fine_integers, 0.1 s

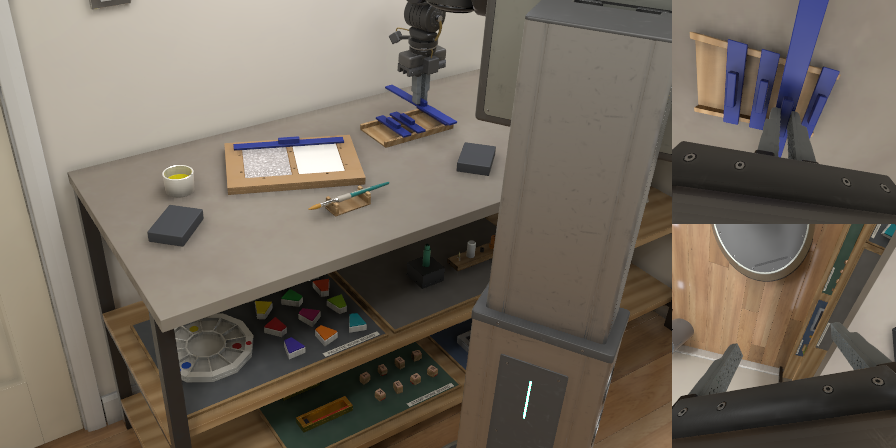R 314 42 945, 0 0 -100, 0 100 0, 110. L 567 512 879, 1 0 -100, 88 -48 1, 11. Base. Camera -1079 -151 1661, 73 40 -55, 48 -88 0
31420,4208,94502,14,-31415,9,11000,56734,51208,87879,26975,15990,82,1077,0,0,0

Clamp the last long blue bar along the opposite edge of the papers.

31378,4178,94518,17,-31427,-6,11000,52935,52353,89695,26071,17472,3,0,1,0,1
